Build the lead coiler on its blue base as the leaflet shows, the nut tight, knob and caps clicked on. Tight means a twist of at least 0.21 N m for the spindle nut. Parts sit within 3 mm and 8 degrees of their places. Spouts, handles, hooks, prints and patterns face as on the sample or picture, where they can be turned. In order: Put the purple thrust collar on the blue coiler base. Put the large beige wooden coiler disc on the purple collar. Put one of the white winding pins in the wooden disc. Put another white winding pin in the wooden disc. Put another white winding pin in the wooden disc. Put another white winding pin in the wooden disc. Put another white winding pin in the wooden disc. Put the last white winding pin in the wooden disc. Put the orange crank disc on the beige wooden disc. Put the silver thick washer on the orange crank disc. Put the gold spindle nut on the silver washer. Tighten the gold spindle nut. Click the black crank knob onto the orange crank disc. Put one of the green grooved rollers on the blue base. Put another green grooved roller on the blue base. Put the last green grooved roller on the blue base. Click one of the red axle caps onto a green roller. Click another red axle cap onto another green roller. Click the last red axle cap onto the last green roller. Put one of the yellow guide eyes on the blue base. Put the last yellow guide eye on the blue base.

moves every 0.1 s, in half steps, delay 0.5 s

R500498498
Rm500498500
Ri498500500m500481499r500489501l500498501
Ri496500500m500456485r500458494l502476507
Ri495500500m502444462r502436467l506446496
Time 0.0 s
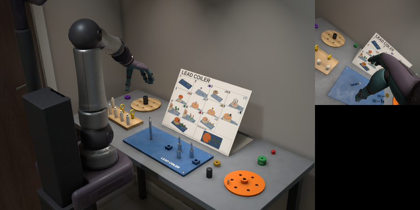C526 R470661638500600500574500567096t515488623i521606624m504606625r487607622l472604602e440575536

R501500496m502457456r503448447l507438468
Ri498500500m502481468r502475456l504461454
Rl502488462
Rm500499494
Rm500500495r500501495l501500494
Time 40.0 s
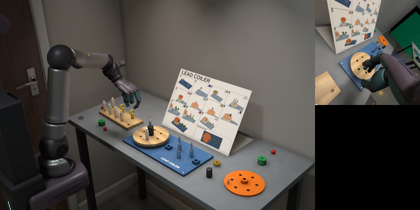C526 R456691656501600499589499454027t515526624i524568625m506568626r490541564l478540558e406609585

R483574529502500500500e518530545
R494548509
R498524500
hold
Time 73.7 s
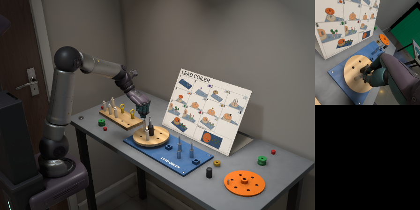C526 R474702639500600500587500451000t515540624i517551625m506543569r490541561l479540555e412609581

Rt501510497i502494498
Rt501512496i502492497m500501498r500500498l500500499
Rt502514495i502491496m500500497l500501498
Ri501491496r500501497
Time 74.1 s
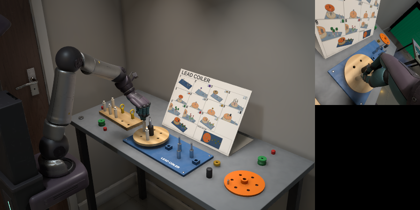C526 R474704639501600500587499451000t515538624i517549625m506543569r490542561l479540555e413610581

Rm500500497l500501498
R498512500t501516495r499501498l500501498
R498516500m500501498r499501498
R499518498i500491496m500501498
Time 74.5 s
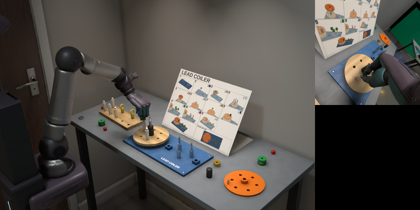C526 R474704638501600500587499450000t515538625i519547624m506544567r490542559l478540554e413610582

R499520498e514504501
R497522497
R497518497
R497510497
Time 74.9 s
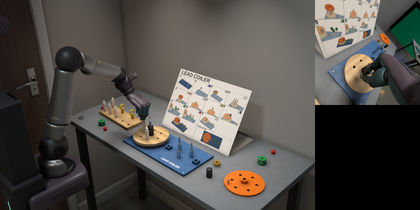C526 R474704639501600500587499450000t514539625i519548625m506544564r490543557l478542552e413610582

R499498498
R500486500
R500474498
R500464498
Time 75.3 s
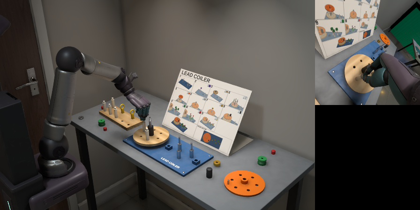C526 R474704638501600500587499451000t513539625i517548624m506545563r490543556l478542551e413610581

R500464498
R500474498i502489496
R500486498
hold
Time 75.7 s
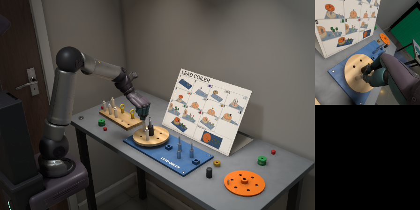C526 R474702639500600500587500451000t513540624i517549625m506545563r490543556l478542551e413609581

Rt502509498i501494498m500500501
Rt502507498i500495498m500499503r500499502l501499501
Rt502504500i500499500m500499505r500498504l501498503
Rt502503499i500501500m500499506r500498505l501498505
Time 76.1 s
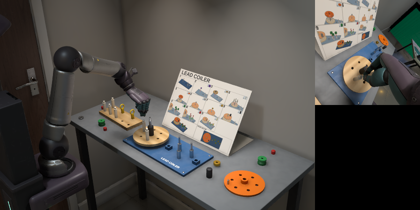C526 R474698639500600500587500451000t513541624i517550625m506545563r490543556l478542551e411609579

Rt501503499m500500506r500499506l501498505
Rt501503499i500501500m500500505r500499505l500499504
Ri500502500m500500504l500500503
Rm500500503r500500502l500500502
hold
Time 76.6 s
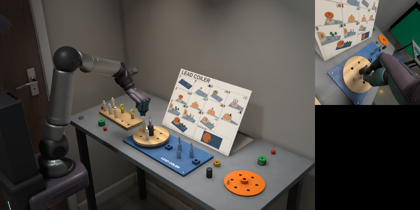C526 R474698639500600500587500451000t514539625i517550625m506544567r490541560l479540554e411609579

Rr500500501
hold
R499494498t501503499
R499486498
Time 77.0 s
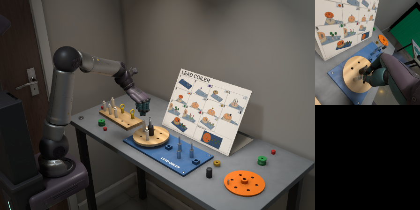C526 R474698639500600500587500451000t514539625i517550625m506544573r490540565l478539559e411609579

R499478498
R500476498
R500480498
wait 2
R499498498
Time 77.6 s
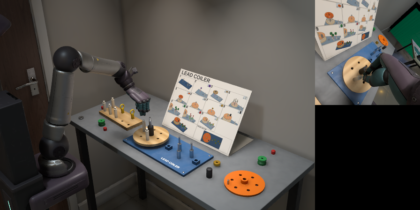C526 R474697639500600500587500451000t514539625i517550625m506544574r490540566l478539559e410608579

hold
hold
hold
hold
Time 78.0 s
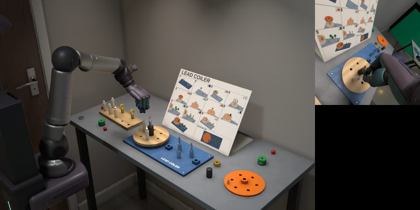C526 R474694639500600500587500451000t514538625i517550625m506544574r490540566l478539559e410608578

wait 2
Rt501500500i499508502m500500503
Rt500485502i499522504m499502518
Rt499467502i502537503m499522541
Rt501456499i506545499m500544545
Rt502466497i505536496m501554533
Rt502477495i505519496m501539512
Ri503510497m501523502
Rm500511499
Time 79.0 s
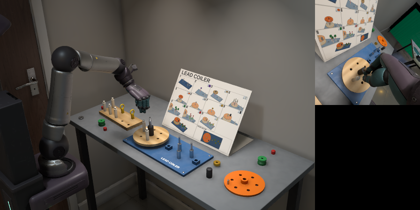C526 R474694639500600500587500451006t514532626i516562628m506544585r490540566l478539559e410608578

hold
hold
R489492510t500509502i500497500m500495500
R478486526t500519502i500489500m500488500
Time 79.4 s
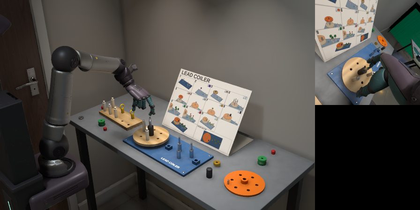C526 R474694639500600500587500451093t515491624i522600626m506598626r490540566l478539559e410608578

R455488553502498500500i500490500m500488500
R437496576t500513500m500488500
R423508593t500512500i500492499m500488500
R419516602500498500500t500514500i500489500m500488500
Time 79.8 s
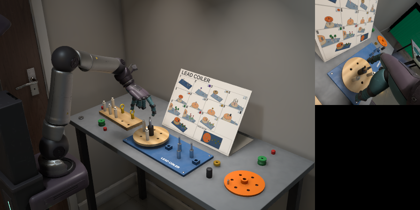C526 R474694639500600500587500451096t515488623i524603625m506606625r490540566l478539559e410608578

R416522604t500514500i500488500m500488500e529528570
R417524602500498500500t500511500i500488500m500488500e525534576
R417526600t500507500i500488500m500488500e520538581
R419528600t500502500i500489500m500495500e513540585
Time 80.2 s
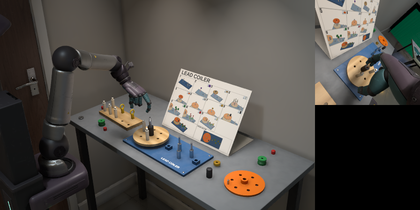C526 R467693648500600500587500451070t515507624i524592626m506591625r490540566l478539559e411609583

R420532598502498500500t500502500i500495500m500495500e506544588
R425536593m500498500e502548587
R440538574502496500500t500507498i500498499m500496499r500500499l501500499
R457536552t500502500i500498500m500499500r500500501l501500500
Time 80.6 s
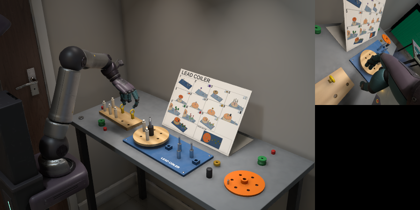C526 R453696665500600500588500452039t515522625i524577626m506576625r490540566l478539559e415615596

R478526526t500499500i500499500m500499500
R489512510t500497501r500500501l500500501
hold
hold
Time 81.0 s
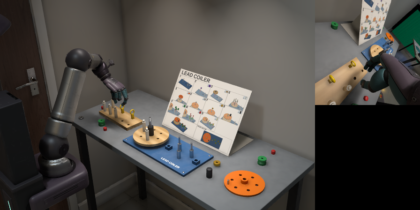C526 R439703683500600500588500453029t515526624i524569625m506569625r490540565l479539559e415622610

hold
R500518498
R501536496498500500500t500506500i500495500m500495500
R501548496
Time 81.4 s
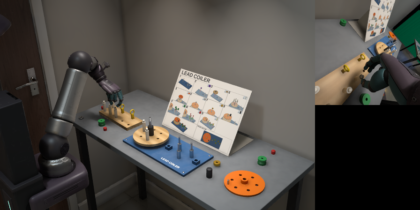C526 R436706687500600501589500454028t515525625i524568625m506568625r490540566l479539560e415625614

R500546498t500506500i500495500m500495500
R499530498t500505500i500495500m500495500
Rt500505500i500495500m500495500
R499504496t500505500i500495500m500495500
R501500496t500505500i500495500m500495500
